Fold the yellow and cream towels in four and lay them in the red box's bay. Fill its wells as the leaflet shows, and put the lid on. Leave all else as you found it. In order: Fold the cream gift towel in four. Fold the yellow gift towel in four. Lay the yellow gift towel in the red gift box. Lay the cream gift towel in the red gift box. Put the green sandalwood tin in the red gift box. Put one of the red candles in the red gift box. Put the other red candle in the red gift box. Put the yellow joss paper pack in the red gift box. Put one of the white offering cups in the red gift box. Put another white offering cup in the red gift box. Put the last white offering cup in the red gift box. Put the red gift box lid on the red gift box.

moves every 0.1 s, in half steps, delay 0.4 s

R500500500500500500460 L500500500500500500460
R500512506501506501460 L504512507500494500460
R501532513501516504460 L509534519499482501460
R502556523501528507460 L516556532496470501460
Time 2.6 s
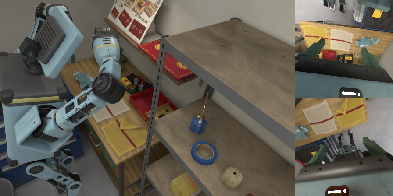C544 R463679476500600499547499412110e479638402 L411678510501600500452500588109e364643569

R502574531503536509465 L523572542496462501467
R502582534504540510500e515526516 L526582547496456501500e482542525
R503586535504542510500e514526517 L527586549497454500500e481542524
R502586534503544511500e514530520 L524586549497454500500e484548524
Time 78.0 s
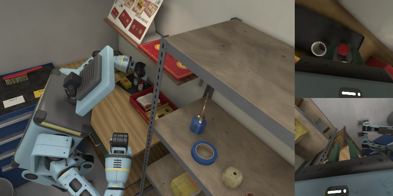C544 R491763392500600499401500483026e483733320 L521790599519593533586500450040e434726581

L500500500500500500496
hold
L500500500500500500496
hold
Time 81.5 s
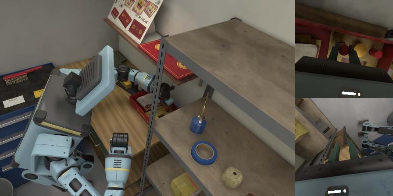C544 R491763392500600499401500483026e483733320 L568783525531593521557500418028e481727546

L500508503
L501510504
L500512503
L499512501
L501510501
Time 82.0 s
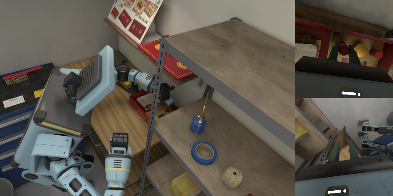C544 R491763392500600499401500483026e483733320 L568783526531593521557500418028e481728546

L501510501
L500510500
L499512499
L499512499
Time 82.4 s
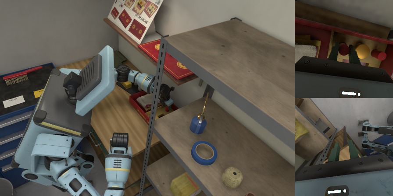C544 R491763392500600499401500483026e483733320 L568786526531593521557500418028e481729546

L500512500
L500510500
L500510500
L501510499
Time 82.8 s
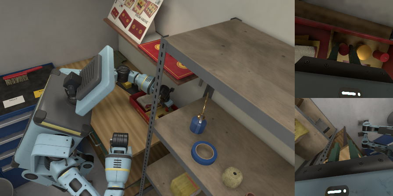C544 R491763392500600499401500483026e483733320 L568789526531593521557500418028e481730546

L500512500
L500500500
hold
hold
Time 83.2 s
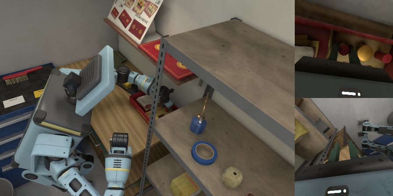C544 R491763392500600499401500483026e483733320 L568790526531593522557500418028e481731545

hold
hold
hold
L500500500500500500510
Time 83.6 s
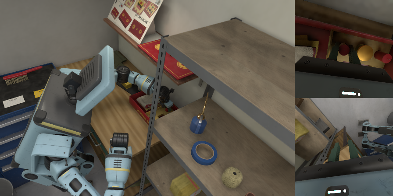C544 R491763392500600499401500483026e483733320 L568790526531593521557500418028e481731546

L500500500500500500509
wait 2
L500494500
L500474500
L500448500
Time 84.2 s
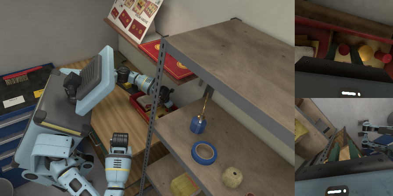C544 R491763392500600499401500483026e483733320 L568790526531593521557500418037e481731546

L499422501501502501500
L487412512501508501533
L461428534500522500500
L436454558500534500500
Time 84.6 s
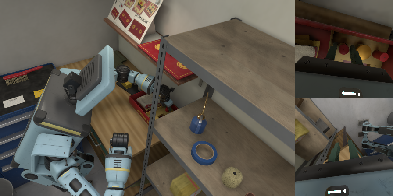C544 R491763392500600499401500483026e483733320 L568784526531593521557500418037e481728546

L422480571500542500500
L416494574500546500500
L412500575500548500500
L412500575499548501500
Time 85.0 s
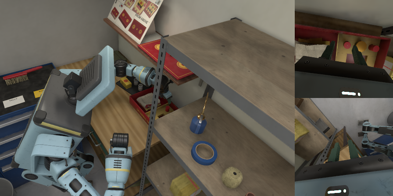C544 R491763392500600500401500483026e483733320 L561769533534593517544500410067e473722557

L412500575499546501500
L412500575500546500500
L412500575500548500500
L412500575500548500500
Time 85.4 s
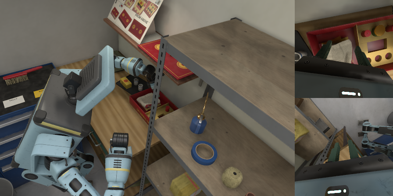C544 R491763392500600500401500483026e483733320 L539768551537593502505500400070e449723575

L412498575500548500500
L410500574501548501500
L412500575500548500500
L412500575500548500500
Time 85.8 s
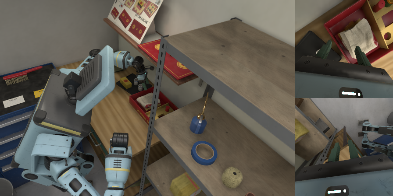C544 R491763392500600500401500483026e483733320 L522767566537593491474500403070e426723583

L412500575500546500500
L414504573501546501500
L423518564501540501500e469502499
L442530549500532500500e477504499
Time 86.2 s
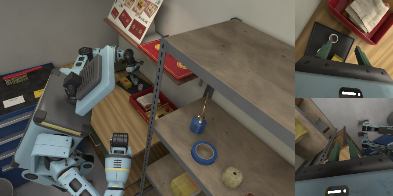C544 R491763392500600499401500483026e483733320 L502767582531593478442500419070e409722585

L470536526500518500500e489504500
L491534508e497502500
L500522500
hold
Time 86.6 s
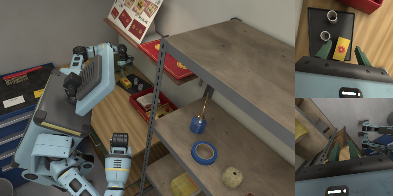C544 R491763392500600499401500483026e483733320 L484772597523593470420500440070e401722584

hold
L503518500
L504536502
L501548501500502500500
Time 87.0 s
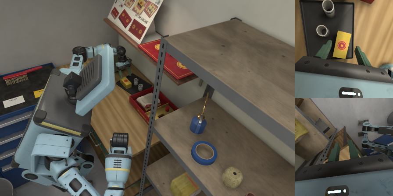C544 R491763392500600499401500483026e483733320 L484776597522593470419500441070e401722584

L499552501
L500544500
L501534501
L500518500
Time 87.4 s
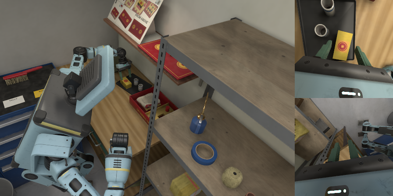C544 R491763392500600499401500483026e483733320 L484784597521593470419500442070e402722584

L500506500
hold
L500500500500500500496
hold
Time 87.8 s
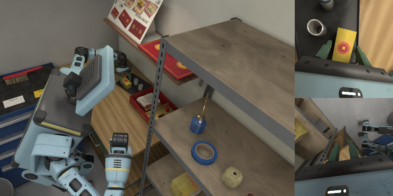C544 R491763392500600499401500483026e483733320 L484790597522593470419500442070e403723584

L500500500500500500496
hold
L500500500500500500496
hold
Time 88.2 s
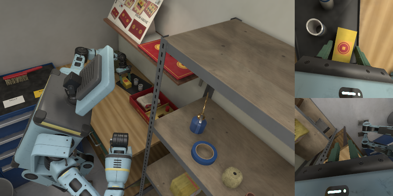C544 R491763392500600499401500483026e483733320 L484790598522593470419500442062e403723584

L500500500500500500496
hold
L500498500500500500496
hold
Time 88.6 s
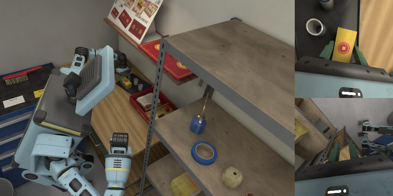C544 R491763392500600499401500483026e483733320 L484790598522593470419500442054e403723584

L500500500500500500496
hold
hold
hold
L500476500500500500506
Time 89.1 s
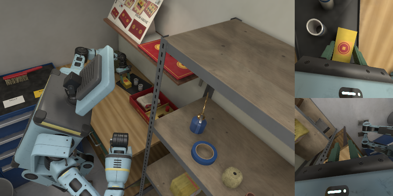C544 R491763392500600499401500483026e483733320 L484790598522593470419500442053e403723584

L501448499
L503420497
L507406490
L528422463
L554448432
L572474413
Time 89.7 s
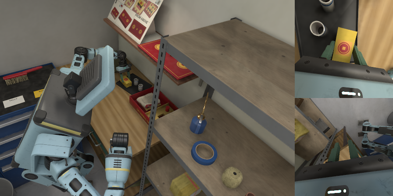C544 R491763392500600499401500483026e483733320 L485782597522593470419500442052e402722584

L576492406
L578500402
L576502403
L578502402e577500494
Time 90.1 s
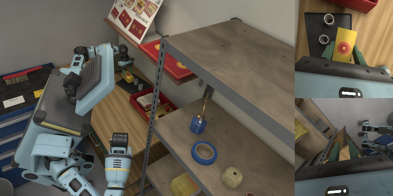C544 R491763392500600499401500483026e483733320 L493767587522593470419500442052e408721585

L578500402e584494487
L579498403
L578502405
L578500405
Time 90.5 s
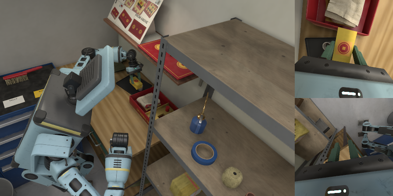C544 R491763392500600499401500483026e483733320 L512767563521593470419500442052e424723584

L576500403
L578500402500502500500
L579500403e592492443
L578500405
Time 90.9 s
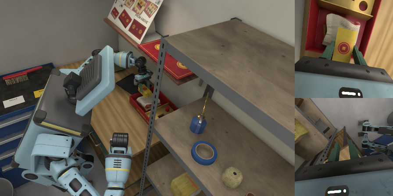C544 R491763392500600499401500483026e483733320 L528767544522593470419500442052e444723578

L578500405
L573506409
L568518414
L547544442
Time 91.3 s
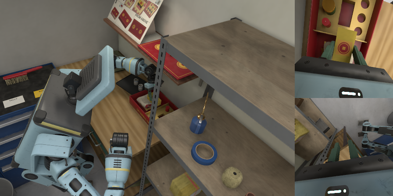C544 R491763392500600499401500483026e483733320 L545767523521593470418500443052e464722565

L525564471
L510562493
L500548500
L499526501
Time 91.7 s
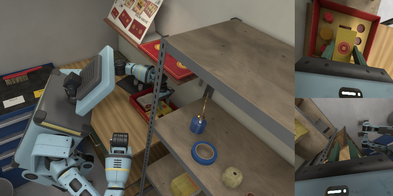C544 R491763392500600499401500483026e483733320 L560770503521593470418500443052e479724550

hold
L500500500
hold
L500502500
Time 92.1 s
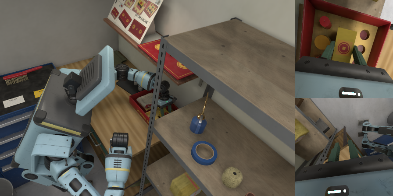C544 R491763392500600499401500483026e483733320 L562782501521593470418500442052e480729548

L497506500
L496508498
L496510498
L497510500
L499512501
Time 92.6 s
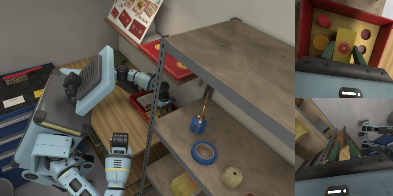C544 R491763392500600499401500483026e483733320 L562783501521593470418500443052e480729548

L500512500
L500510500
L500510500
L500510500
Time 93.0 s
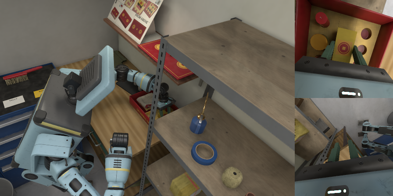C544 R491763392500600499401500483026e483733320 L562786501521593470418500443052e479730549

L500510500
L500512500
L500512500
L500512500
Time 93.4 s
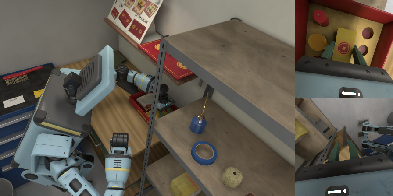C544 R491763392500600499401500483026e483733320 L562788501521593470418500442052e479732548

L500512500
L500500500
hold
hold
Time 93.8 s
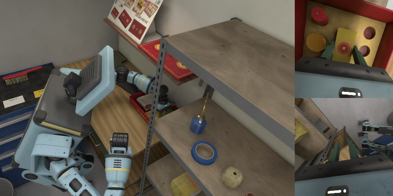C544 R491763392500600499401500483026e483733320 L562790501522593470418500442053e479732548

hold
hold
hold
L500500500500500500510
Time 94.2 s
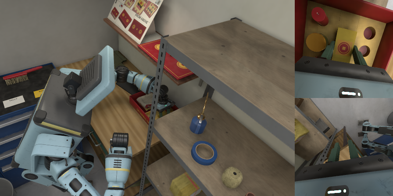C544 R491763392500600499401500483026e483733320 L562790501522593470418500442052e479733548

L500500500500500500509
hold
L500480500
L500454500
L498424504500498500500
L493408513500494500496
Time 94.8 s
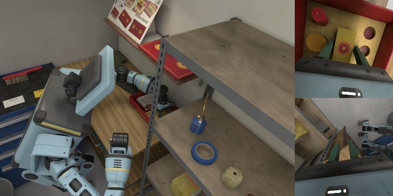C544 R491763392500600499401500483026e483733320 L562790501522593470418500442061e479733548

L478420543500482500500
L460450579500466500496
L447478605500454500500
L444492610500450500500
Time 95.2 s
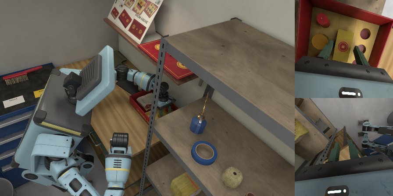C544 R491763392500600499401500483026e483733320 L561778502522593470419500441058e478726550

L443500612499450501500
L442502610499452501500e415492558
L442502613500450503500
L442500613501450501500
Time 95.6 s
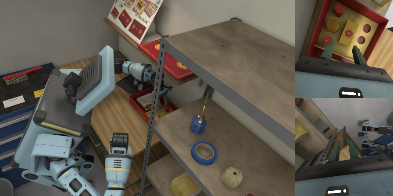C544 R491763392500600499401500483026e483733320 L552768520530593477438501421053e463723566

L442500613500450500500
L440500614500450500500
L439500613500452500500
L440500611500452500500
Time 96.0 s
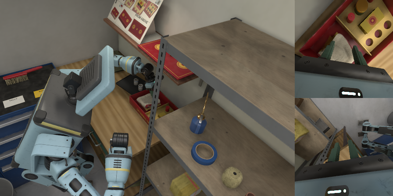C544 R491763392500600500401500483026e483733320 L537768548537593492477500403053e445722578

L446510603499454501500
L452522592500460503500
L469534557501474501500
L487540524
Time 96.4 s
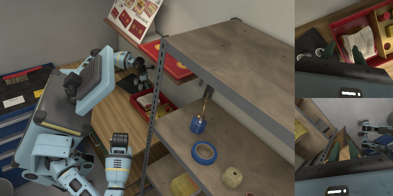C544 R491763392500600499401500483026e483733320 L524768573538592505514500401053e427722583

L498530504
hold
L501500499500500500500
hold
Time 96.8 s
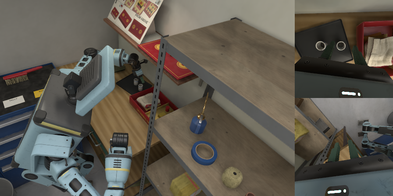C544 R491763392500600499401500483026e483733320 L517774586535593513534500406053e420723584

hold
hold
L499518499
L500538497
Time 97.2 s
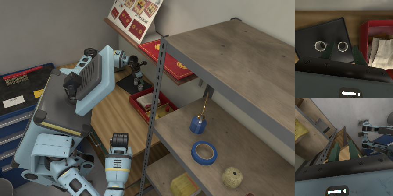C544 R491763392500600499401500483026e483733320 L517776586535593513534500406053e421723584

L500550497
L500550500
L500544500
L500532500
L500518500
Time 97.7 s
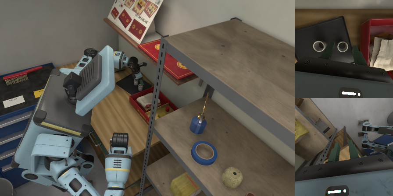C544 R491763392500600499401500483026e483733320 L517783586535593513534500406053e421725584

hold
hold
L499500499500500500496
hold
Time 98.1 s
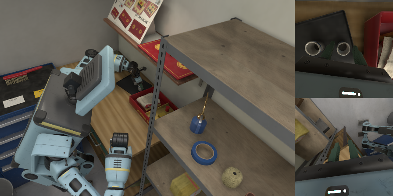C544 R491763392500600499401500483026e483733320 L517790586535593513534500406053e422726584

L500500500500500500496
hold
L500500500500500500496
hold
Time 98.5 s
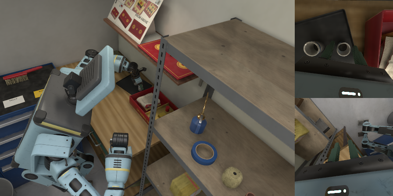C544 R491763392500600499401500483026e483733320 L517790586535593513534500406049e422726584

L500500500500500500496
hold
L500500500500500500496
hold
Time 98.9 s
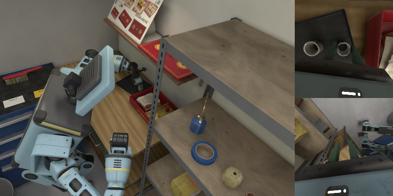C544 R491763392500600499401500483026e483733320 L517790586535593513534500406042e422726584

L500500500500500500496
hold
hold
hold
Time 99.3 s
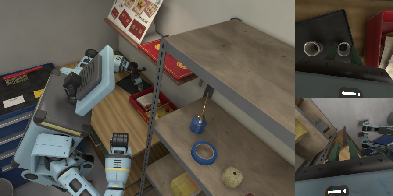C544 R491763392500600499401500483026e483733320 L517790586535593513534500406036e422726584

L500478500
L500452500
L500426497
L503412492e500480503
L514420465
L525438433
L534468408
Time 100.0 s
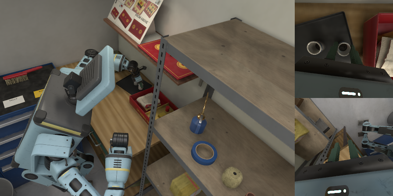C544 R491763392500600499401500483026e483733320 L517783586535593513534500406036e421724584

L540488396
L540500391e571494482
L540500391e574490477
L541498389
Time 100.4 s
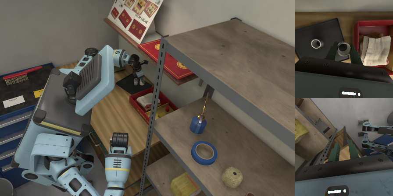C544 R491763392500600499401500483026e483733320 L522767572535593513534500406036e427722583

L540500388499500501500
L539502389
L540500391e581494451
L540500391e584494443
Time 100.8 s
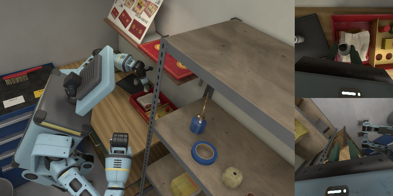C544 R491763392500600499401500483026e483733320 L530767551536593513534500406036e444721578

L541500389e581494437
L540502391e576498431
L541494389e572496424
L539502389e569498416
